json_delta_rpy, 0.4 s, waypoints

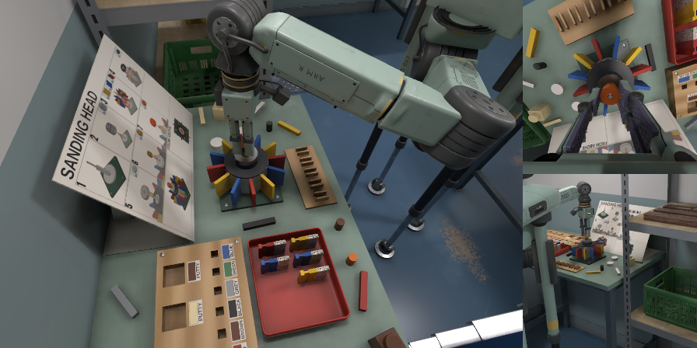R 730 -88 950, 0 0 -100, 68 73 0, 29. Base. Camera 939 286 1392, -34 -51 -79, -83 56 0

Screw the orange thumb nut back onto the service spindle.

{"arm": {"position": {"x": 0.6, "y": 0.7, "z": 0.2}, "rotation": {"roll": 0.0, "pitch": 0.0, "yaw": 23.0}, "grip": 0.33}, "base": {"forward": -0.1, "left": 0.0, "turn_left": 0.0}}
